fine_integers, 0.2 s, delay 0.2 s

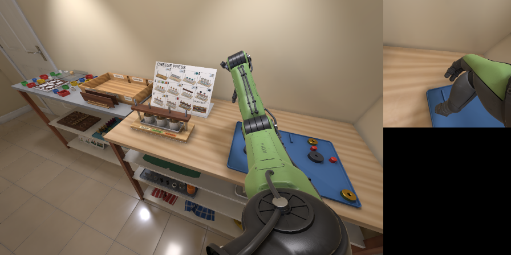R 481 -654 1051, 5 5 -100, -17 -98 -6, 66, tips 15 6 125, 23 88 126, 6 87 126, -10 40 66. Base. Head -38 41. Camera 117 -52 1431, 59 -46 -66, -61 -79 0
48120,-65438,105066,-30780,2627,-663,6609,1525,618,12459,2347,8751,12574,639,8703,12601,-987,3997,6615,0,0,0,-6608,7206

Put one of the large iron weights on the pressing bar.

48126,-65396,105084,-30795,2635,-639,6614,1535,628,12462,2342,8744,12576,634,8804,12599,-989,3997,6625,-149,17,-2409,-6584,7217
